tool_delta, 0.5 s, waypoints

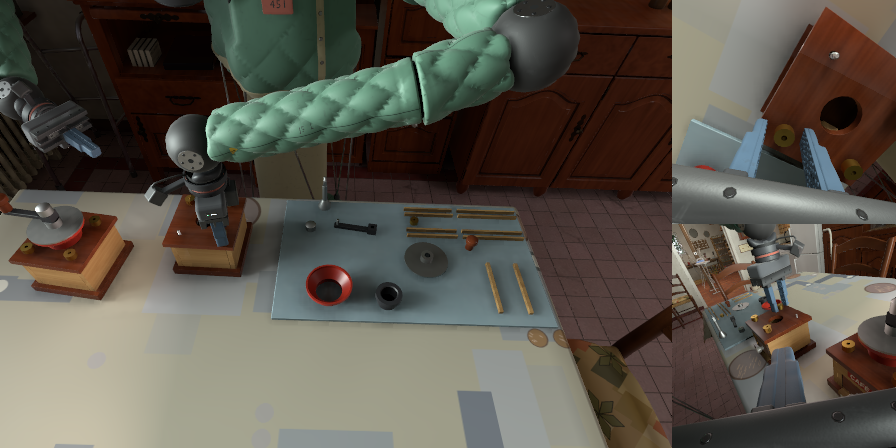R -478 532 654, 84 22 -50, -52 0 -86, 0. L -202 600 502, 0 100 0, -25 0 97, 36. Base. Camera 716, 2 75 66, 100 -3 0

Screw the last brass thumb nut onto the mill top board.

R500500500500500500501 L485501479500500494500 B500500500
